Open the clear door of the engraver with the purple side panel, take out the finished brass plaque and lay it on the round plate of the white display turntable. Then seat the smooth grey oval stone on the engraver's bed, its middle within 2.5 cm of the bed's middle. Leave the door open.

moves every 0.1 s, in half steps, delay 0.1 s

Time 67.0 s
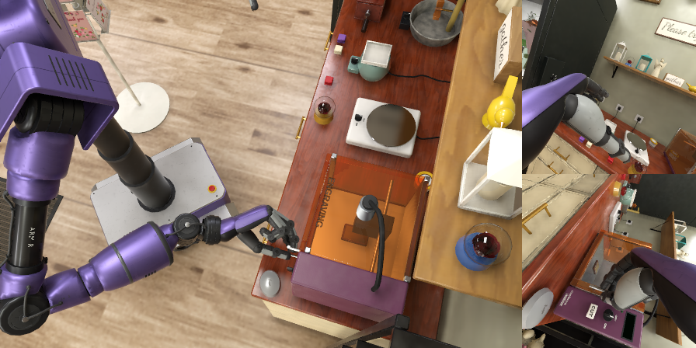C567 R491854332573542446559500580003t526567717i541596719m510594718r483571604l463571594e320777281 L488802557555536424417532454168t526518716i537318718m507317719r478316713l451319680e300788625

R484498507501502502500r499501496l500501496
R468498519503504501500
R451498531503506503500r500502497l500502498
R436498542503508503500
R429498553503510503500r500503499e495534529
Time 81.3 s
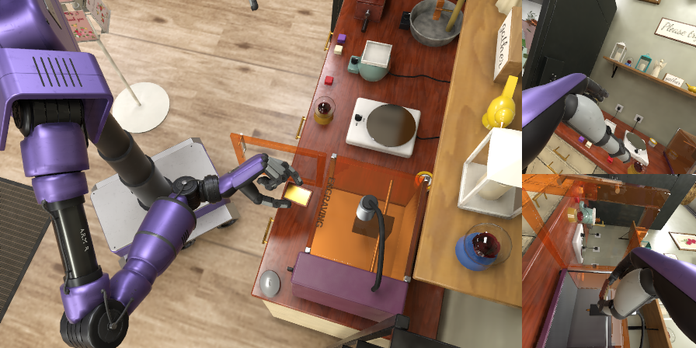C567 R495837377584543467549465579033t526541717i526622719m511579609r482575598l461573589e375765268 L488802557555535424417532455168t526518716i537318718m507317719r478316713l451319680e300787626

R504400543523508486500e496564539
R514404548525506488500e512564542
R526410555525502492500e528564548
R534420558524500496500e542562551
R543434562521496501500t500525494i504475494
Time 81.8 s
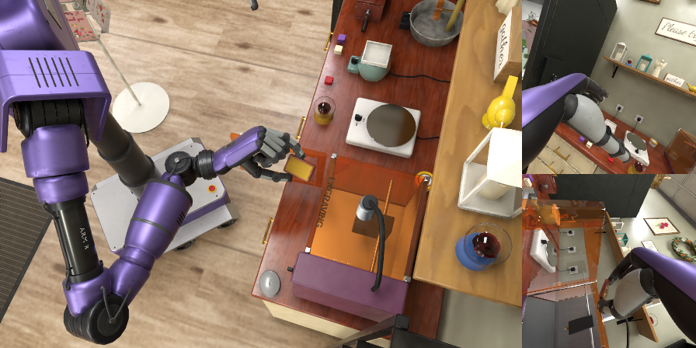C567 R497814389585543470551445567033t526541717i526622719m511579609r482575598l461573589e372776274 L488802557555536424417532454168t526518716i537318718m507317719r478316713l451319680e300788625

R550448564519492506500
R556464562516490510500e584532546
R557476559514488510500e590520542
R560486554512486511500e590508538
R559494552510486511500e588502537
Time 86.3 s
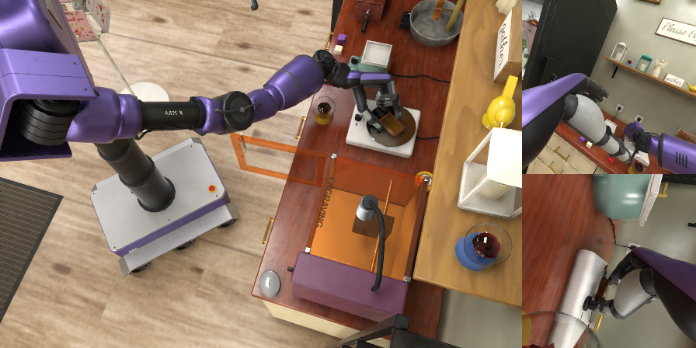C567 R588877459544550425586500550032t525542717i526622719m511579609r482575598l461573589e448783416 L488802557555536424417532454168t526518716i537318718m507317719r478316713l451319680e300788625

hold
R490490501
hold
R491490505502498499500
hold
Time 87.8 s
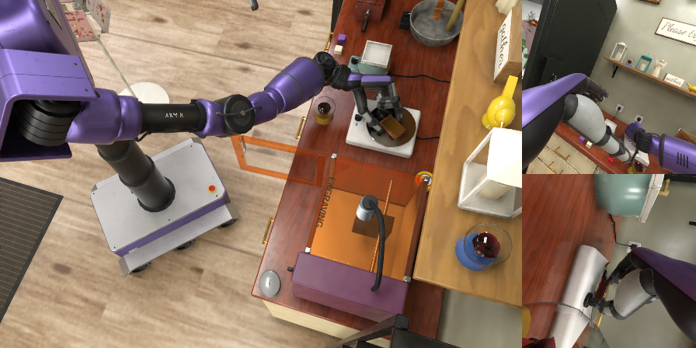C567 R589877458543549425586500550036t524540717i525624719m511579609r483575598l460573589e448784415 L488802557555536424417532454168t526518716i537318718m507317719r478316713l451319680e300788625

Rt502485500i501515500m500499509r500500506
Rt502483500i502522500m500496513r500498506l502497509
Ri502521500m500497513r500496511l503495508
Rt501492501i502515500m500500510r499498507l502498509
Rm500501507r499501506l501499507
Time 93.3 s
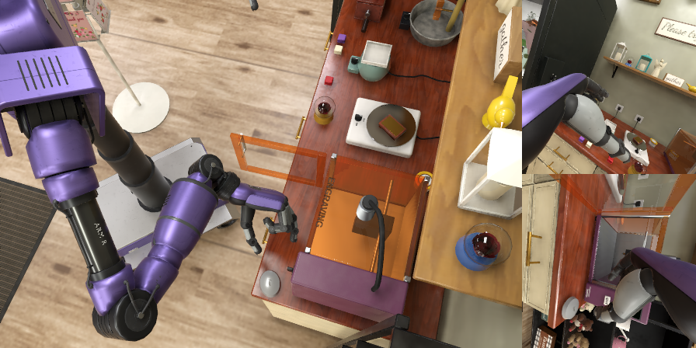C567 R480857337519561423595507529062t526521718i526643719m511576630r483570616l463568605e391769274 L488802557555536424417532454168t526518716i537318718m507317719r478316713l451319680e300788625

R466574435488510489500e471552526
R471560444489510491500
R479540461492506494500
R486526475497504497500
hold
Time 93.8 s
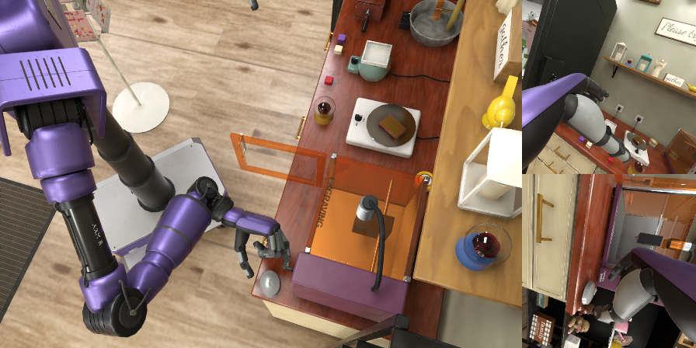C567 R473874321517550415598500520062t526521718i526643719m511576630r483570616l463568605e381777277 L488802557555536425417532454168t526518716i537318718m507317719r478316713l451319680e300788625

hold
R497498499
hold
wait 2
R499498498
hold
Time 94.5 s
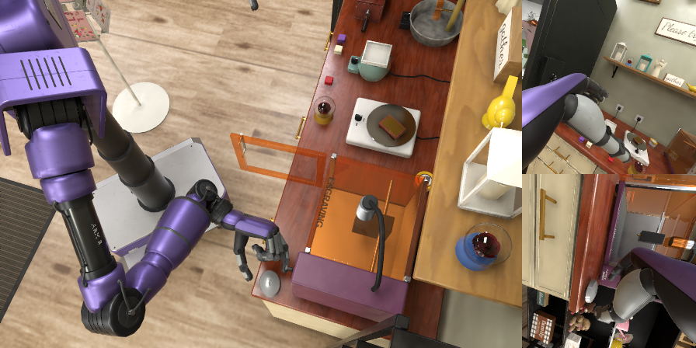C567 R472876320517550415598500519062t526521718i526643719m511576630r483570616l463568605e381777277 L488802557555536424417532454168t526518716i537318718m507317719r478316713l451319680e300788625

hold
hold
R498504494
R500512487
R502522480
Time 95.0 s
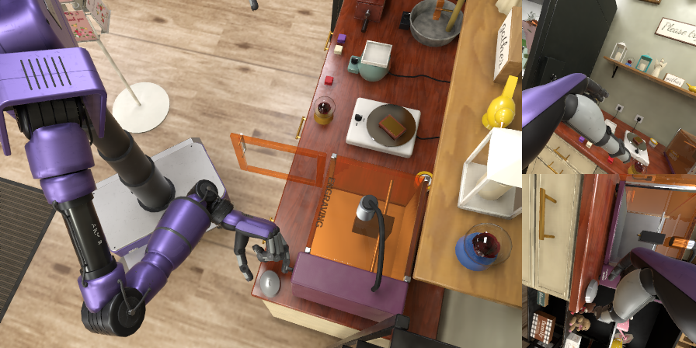C567 R473876319517550415598500519062t526521718i526643719m511576630r483570616l463568605e381777277 L488802557555536424417532454168t526518716i537318718m507317719r478316713l451319680e300788625

R503532478
R501538479
R499538479
R499534485
R499526492
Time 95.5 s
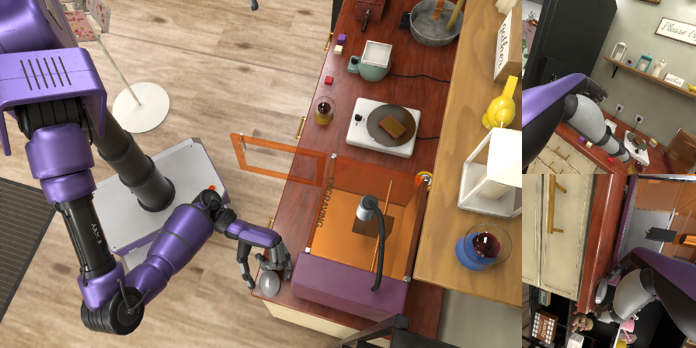C567 R474886314516550415598500519062t526521718i526643719m511576630r483570616l463568605e379779278 L488802557555536425417532454168t526518716i537318718m507317719r478316713l451319680e300788625

R499516496
R497510499e514510512
hold
R497500497
hold
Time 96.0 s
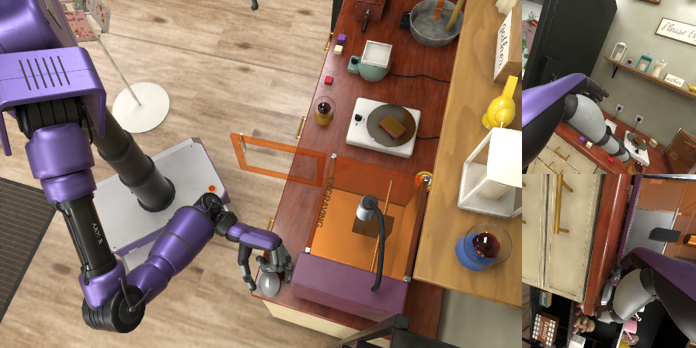C567 R474889313517550415598500519062t526521718i526643719m511576630r483570616l463568605e379781279 L488802557555536424417532454168t526518716i537318718m507317719r478316713l451319680e300788625

hold
Rt500504500i500496501
Ri500495501
Rt500505500i500495500
Rt500504500i500495500
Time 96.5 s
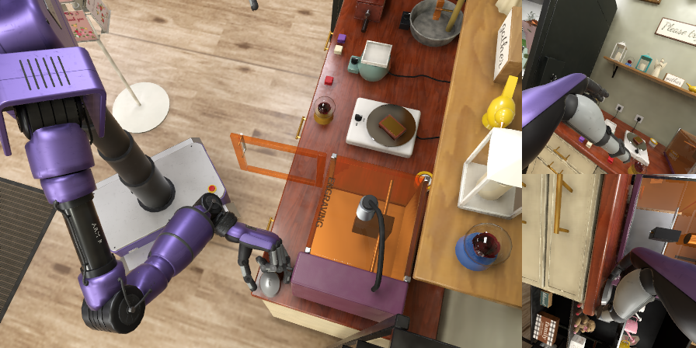C567 R474889313517550415598500519057t526524718i526639720m511576630r483570616l463568605e379780279 L488802557555536424417532454168t526518716i537318718m507317719r478316713l451319680e300788625

Rt500504500i500495500
Rt500504500i500495500
Rt500504500i500494500
Rt500504500i500494500
Rt500504500i500494500
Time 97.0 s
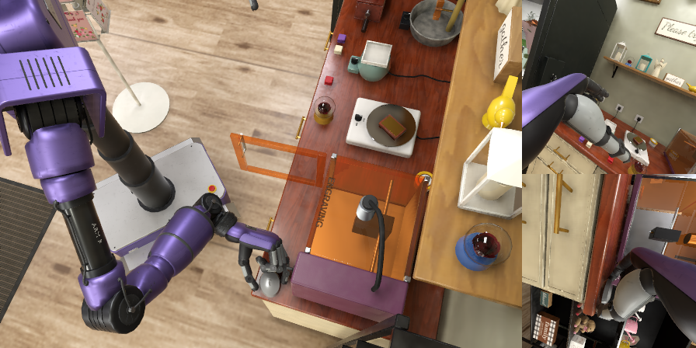C567 R474889313517550415598500519049t526529718i526632720m511576630r483570616l463568605e379780279 L488802557555536424417532454168t526518716i537318718m507317719r478316713l451319680e300788625

Rt501505500i500500499
Rt501501500i500497500
Rt501510498i501488498m500500497r500501497l500500497
Rt501519497i502478497m500499494r500500495l501500495
Rt502526495i503472494r500500495l501501495
Rm500500494r500500495l501501496
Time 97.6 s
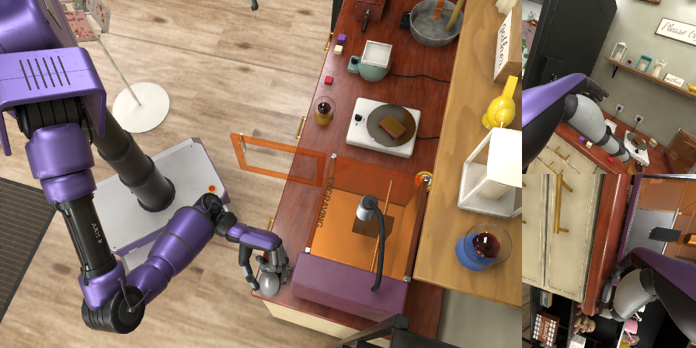C567 R474889313517550415598500519043t526533718i526628719m511575626r483570612l463569601e379780279 L488802557555536424417532454168t526518716i537318718m507317719r478316713l451319680e300788625

Rt502528495i503472494m500500494r499500495l501501496
Rm500500494r499501495l501501496
Rm500500495r500501495l501501496
Rm500500495r500501495l500501496
R497498499m500500495r500501495l500501496
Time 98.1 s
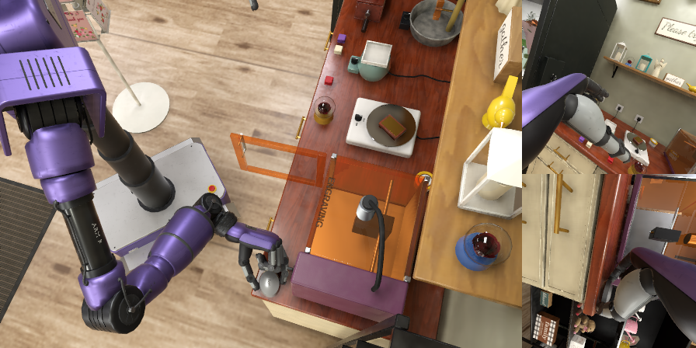C567 R474889313517550415598500519042t526533718i526627719m511575617r483571605l463571594e379780279 L488802557555536424417532454168t526518716i537318718m507317719r478316713l451319680e300788625

R497490499m500501495r499501495l500501496
R497482499
R499468504500498500500m500502497r499502498l500502498
R502456512500494500500
R506454532500488500500m500502498r500503499
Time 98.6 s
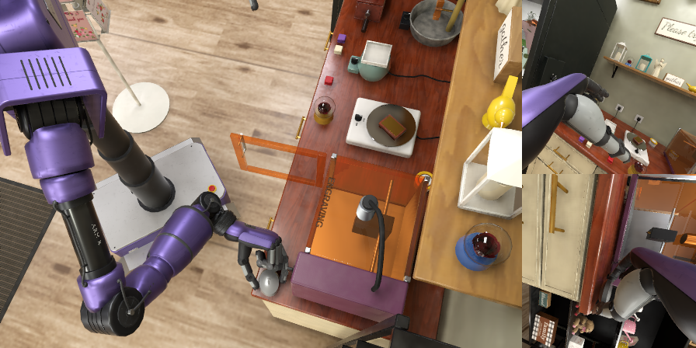C567 R474885314518551416598500521043t526533718i526627719m511577611r482572599l462573589e380778277 L488802557555536424417532455168t526518716i537318718m507317719r478316713l451319680e300788625

R509460552501482502500
R513470573503474501500
R520478588503468501500
R528482592503466501500e537508515
R534484592504466501500e539508517
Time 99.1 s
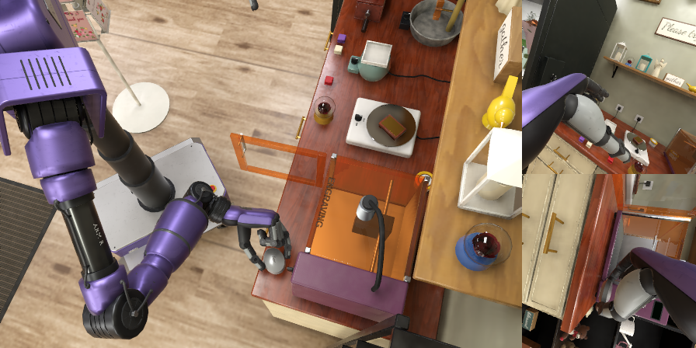C567 R480876333536552423590501543044t526533718i526627719m511579609r483574598l462574589e384773274 L488802557555536424417532454168t526518716i537318718m507317719r478316713l451319680e300788625

R542484589506466500500e539506517
R548484588504466499500e539506517
R553484584503466497500e542504518
R556488576501466497500
R564492561501468497500
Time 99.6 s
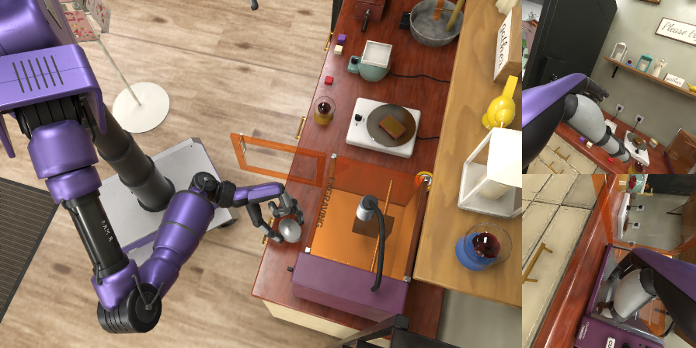C567 R494873358558551436574501567044t526533718i526627719m511579609r483574598l462574589e392774277 L488802557555536425417532454168t526518716i537318718m507317719r478316713l451319680e300788625

R572496542504472499500
R579500516506480500500t500528495r499501499
R587502495506488500500
R591506483
R592506478e540504520
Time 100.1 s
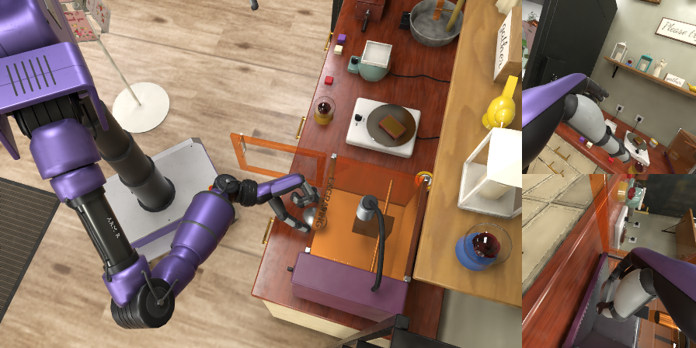C567 R516873365568549445562502578044t526533718i526627719m511579609r482575598l461574589e400773280 L488802557555536425417532454168t526518716i537318718m507317719r478316713l451319680e300788625

R589506475e541506522
R584506473e535508522
R572504470e528508522
R559504468e525508519
R545506471e521510518
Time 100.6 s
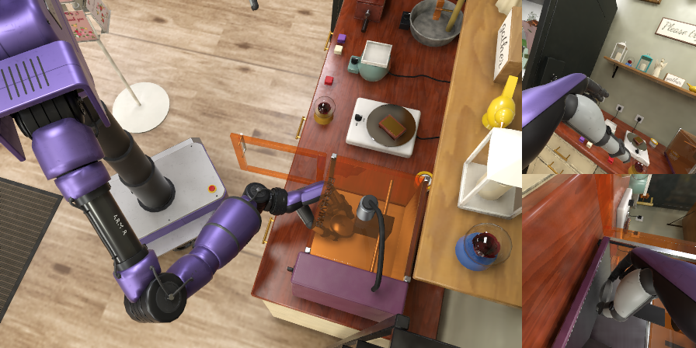C567 R539876358567550446562501578044t526533718i526627719m511579609r482575598l461574589e408773283 L488802557555536425417532454168t526518716i537318718m507317719r478316713l451319680e300789625

R535510472e517514520
R524510477
R514510485
R506508492
R501502496
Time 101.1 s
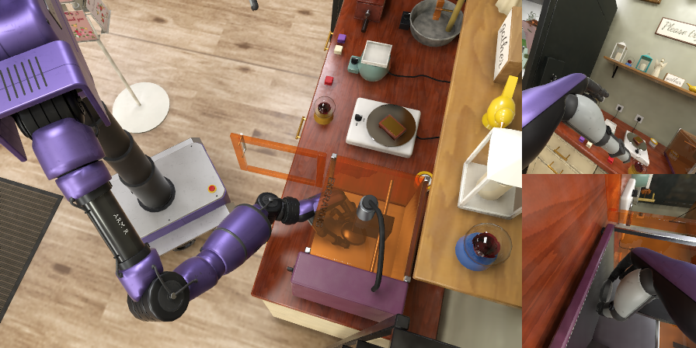C567 R547880353568550447561500579044t526533718i526627719m511579609r482575598l461574589e409772284 L488802557555536425417532454168t526518716i537318718m507317719r478316713l451319680e300788625

R499500496
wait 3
Rt500514498i502486498
Rt501500500i500499500l500500501
Rt500498500i500501500l500500501
Rt500497500i500502500l501500500
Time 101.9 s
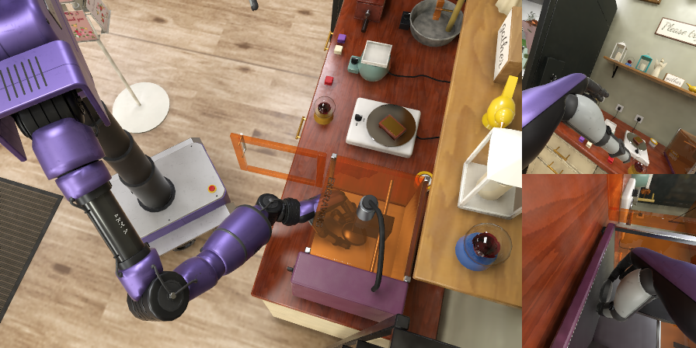C567 R547880353569550447561500579046t526532718i526629720m511579609r482575598l461574589e409773284 L488802557555536424417532454168t526518716i537318718m507317719r478316713l451319680e300788625

Rt500497500i500503500l501500500
Rt500493500i500507500m500499505r500499503l501499503
Rt500488500i500515500m500499510r500499506l502494507
Rt500488500i500515500m500499510r500498506l501497508
Rt501492500m500500511r500497511l502497513
Rt501497500m500499510r501498509l501499512
